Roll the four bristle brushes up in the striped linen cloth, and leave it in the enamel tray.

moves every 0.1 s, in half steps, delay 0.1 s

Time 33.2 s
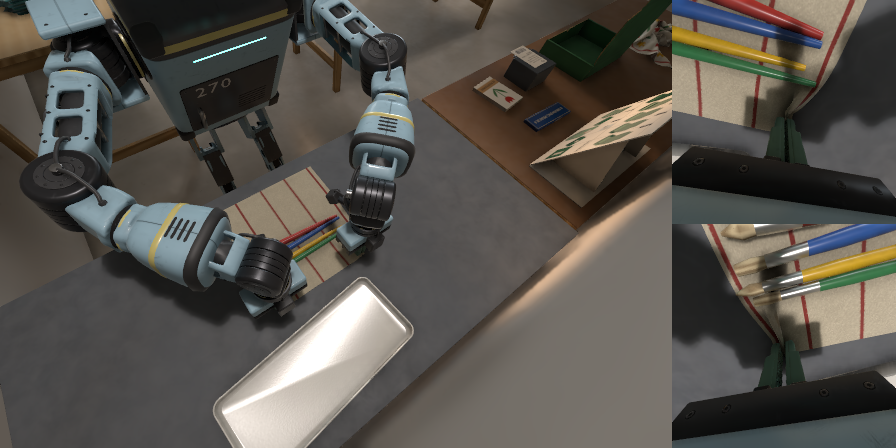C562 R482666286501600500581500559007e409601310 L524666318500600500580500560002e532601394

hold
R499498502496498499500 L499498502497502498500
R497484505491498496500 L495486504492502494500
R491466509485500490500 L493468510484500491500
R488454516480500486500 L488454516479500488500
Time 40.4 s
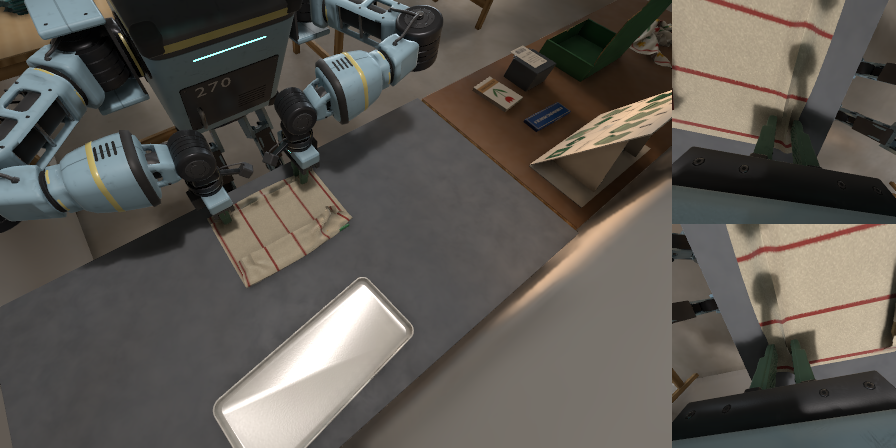C562 R443666339500600500560500420018e372602308 L487666370500600500441500581018e551595411

R500506497500500500497 L503506500500500500497
hold
R501506498500502500497 L500506500500500500497
hold
R501506498499500502497 L500508500500500500497
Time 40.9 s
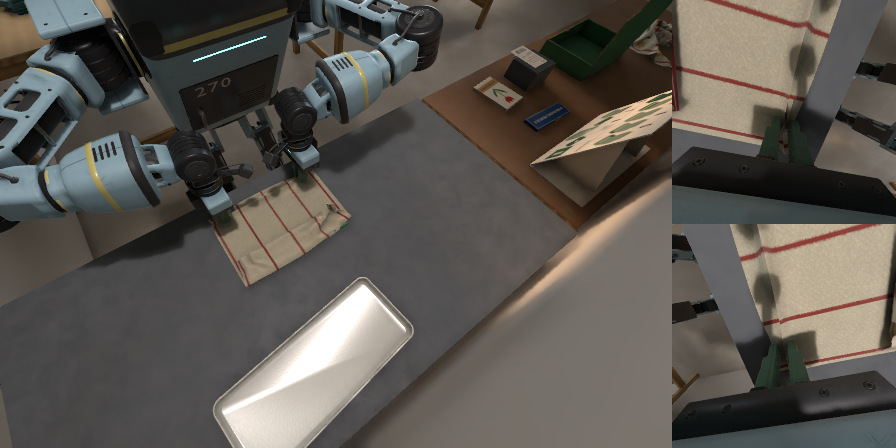C562 R443666339500600500559500419012e372602308 L487666370500600500441500580013e551595411

hold
R498506499500500500497 L503506500500502500497
hold
R498506499500500500497 L501506498500500500497
hold
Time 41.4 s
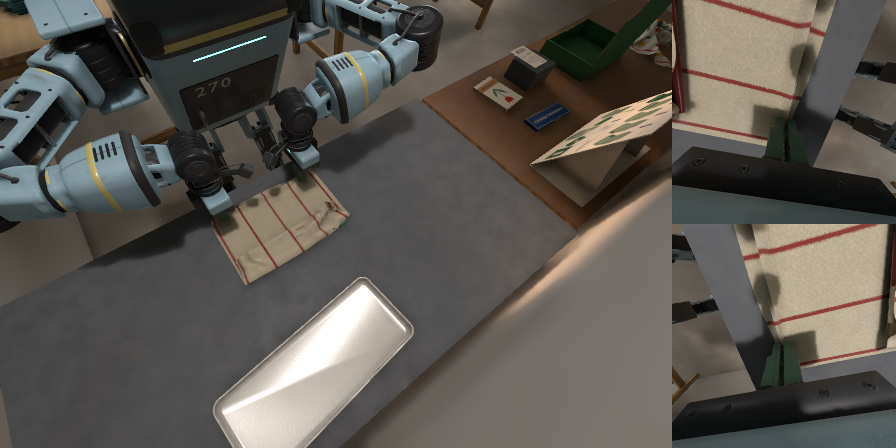C562 R443666339500600500559500419002e372602308 L487666370500600500441500581002e551595411

hold
R500506497500500500507
hold
L500506500500500500507
hold
